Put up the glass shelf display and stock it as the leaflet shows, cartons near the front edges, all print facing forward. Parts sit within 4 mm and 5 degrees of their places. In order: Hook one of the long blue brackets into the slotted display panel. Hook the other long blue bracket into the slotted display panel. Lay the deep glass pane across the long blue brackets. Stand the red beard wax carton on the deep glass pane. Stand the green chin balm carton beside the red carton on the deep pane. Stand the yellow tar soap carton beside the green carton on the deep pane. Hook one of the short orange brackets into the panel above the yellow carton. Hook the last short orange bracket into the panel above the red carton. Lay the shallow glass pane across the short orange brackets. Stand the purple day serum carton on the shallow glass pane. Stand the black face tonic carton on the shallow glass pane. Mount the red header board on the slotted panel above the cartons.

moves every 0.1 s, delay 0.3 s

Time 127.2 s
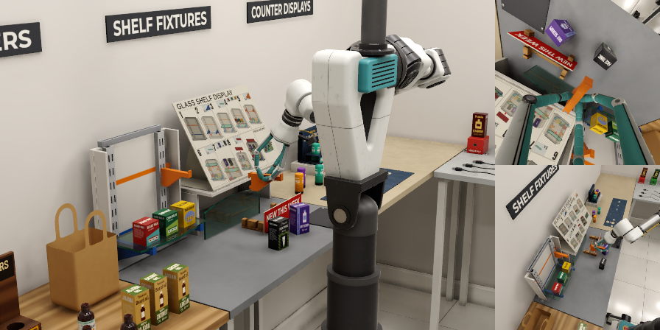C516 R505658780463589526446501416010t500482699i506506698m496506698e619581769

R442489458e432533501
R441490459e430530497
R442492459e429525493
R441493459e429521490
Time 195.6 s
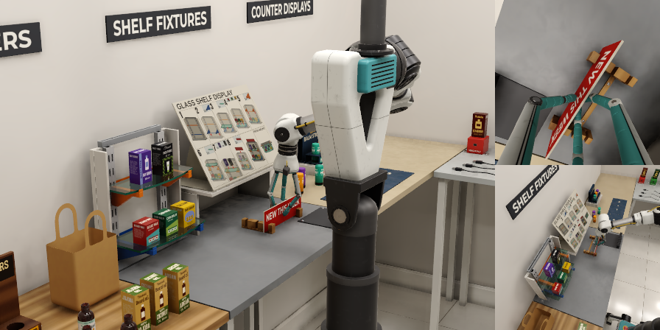C516 R525701822493600504416491553000t500492699i504503699m496503698e602595771

hold
R499497499
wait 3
R500490498
R501479498
R502463497
R502449496
R500440492
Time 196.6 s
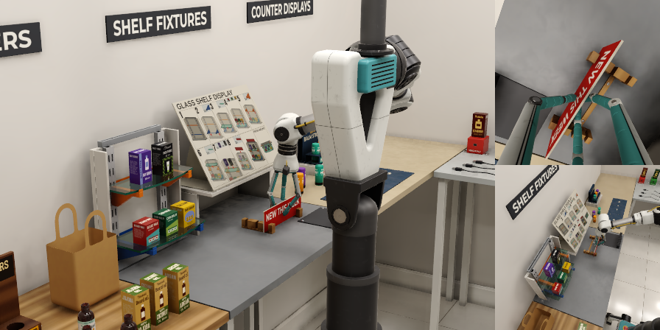C516 R524700822493600504416492553000t500492699i504503699m496503698e602594771

R496435489
R489435483501501500500
R482437478
R476440473502500499500
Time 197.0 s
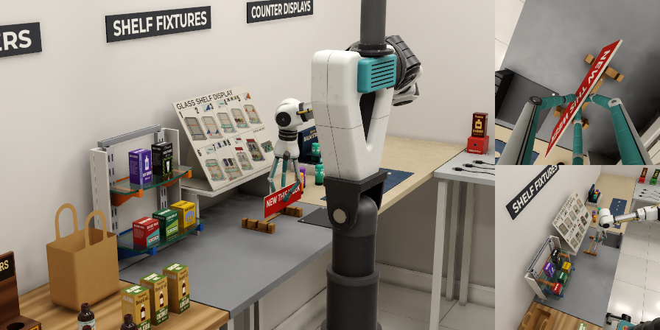C516 R524684821492600505416491553000t500492699i504503699m496503698e608586772

R471444469
R468447466e484491506
R466449465501500500500e481493506
R466449465502500500500
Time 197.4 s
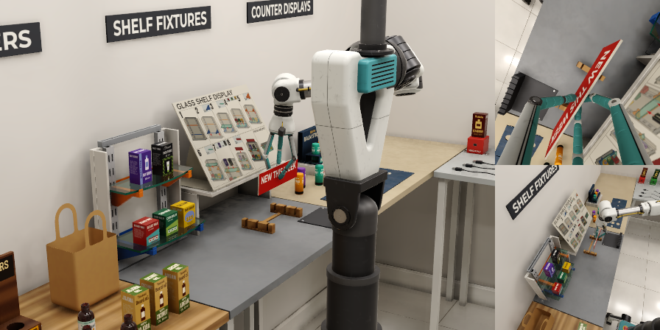C516 R518663814493600507416490554000t500492699i504503699m496503698e608582773

R466450465502500500500
R466449465502500500500
R465449466502500500500
R463450466
